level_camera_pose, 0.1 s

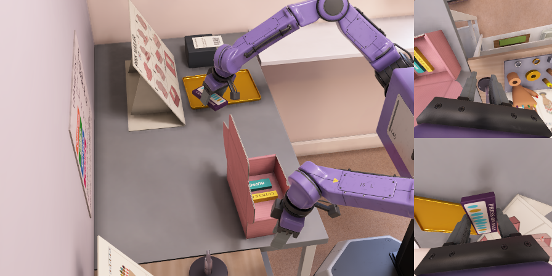R 13 1102 1401, -24 93 29, -77 0 -64, 57. L 169 1042 777, -23 97 4, -22 -1 -98, 30. Camera 1186, 0 68 74, 100 0 0
R503776600476593529423500436057 L542760444477597504478499402030

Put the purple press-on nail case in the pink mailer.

R510772586472593525434501425055
